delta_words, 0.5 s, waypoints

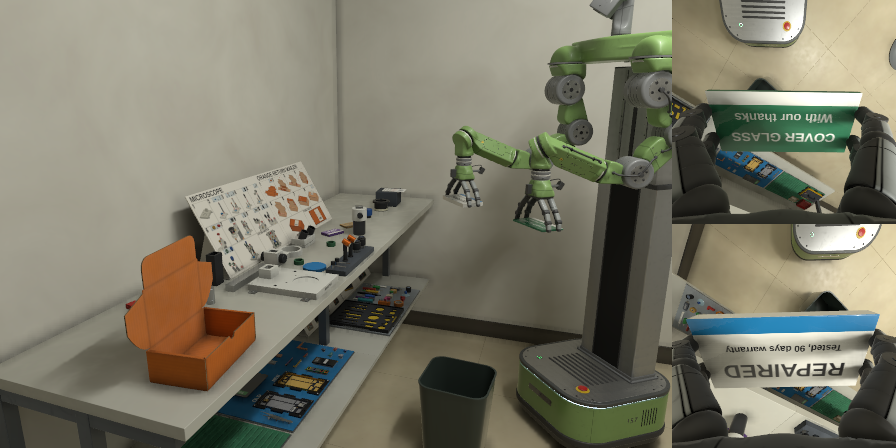R 492 453 2054, 0 100 0, 27 0 -96, 126, tips 18 -91 135, 18 91 135, -18 91 135, -18 -93 135. L 655 450 1688, 0 100 0, 27 0 -96, 126, tips 19 83 141, 18 -84 140, -18 -84 140, -18 84 140. Base. Camera 596, 0 25 97, 100 2 0

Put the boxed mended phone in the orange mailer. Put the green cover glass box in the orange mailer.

R right 0 tipaway 0t500510506i500482509m500482509r500520510 L right 0 tipaway 0t500487505i500517507m500518507r500480507 B563619447
